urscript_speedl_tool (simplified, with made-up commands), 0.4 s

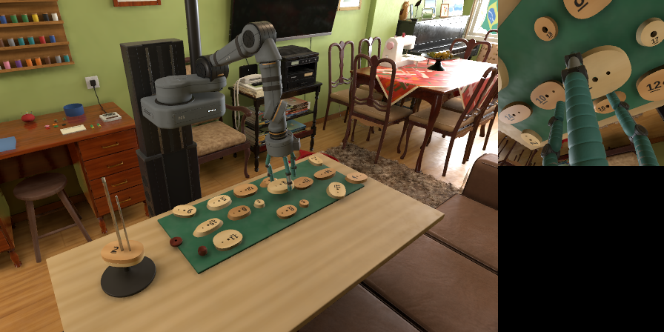R 136 659 1054, 17 98 6, -71 17 -68, 87. Base. Camera 1526, 0 49 87, 100 1 0

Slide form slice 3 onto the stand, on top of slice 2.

speedl(in_tool([-0.001, 0.000, -0.004, 0.00, 0.00, 0.00]), a=5)
rq_move(97)
set_base([0.000, 0.000, 0.000])
